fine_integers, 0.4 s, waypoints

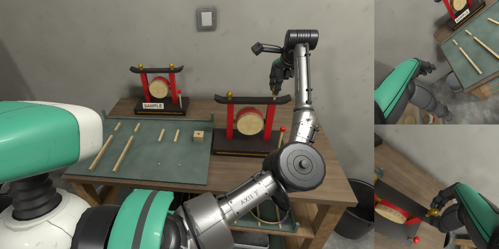R 638 -492 1040, -1 0 -100, 100 0 -1, 15, tips 15 30 124, 24 60 125, 6 59 125, -10 42 56, -22 42 51. L 379 302 1032, 0 0 -100, -100 0 0, 96, tips 15 12 123, 21 -106 124, 4 -106 125, -12 -107 122, -28 -104 102. Base. Camera -79 -332 1436, 78 17 -61, 15 -98 -9
63811,-49214,104019,-22165,-22159,37,1454,1511,2989,12406,2428,5965,12525,638,5922,12522,-1004,4215,5600,-2191,4201,5074,37899,30249,103186,22218,-22203,-4,9600,1510,1203,12307,2107,-10568,12423,401,-10621,12529,-1249,-10690,12154,-2810,-10440,10220,0,0,0

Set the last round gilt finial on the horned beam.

63782,-49314,102988,-22237,-22234,-58,45,1711,4189,12106,2288,5300,12316,612,5343,12295,-1010,4275,5594,-2121,4117,5138,37883,30240,103193,22219,-22206,-2,9600,1510,1203,12307,2107,-10567,12423,402,-10621,12529,-1249,-10690,12154,-2810,-10440,10220,1,2,0
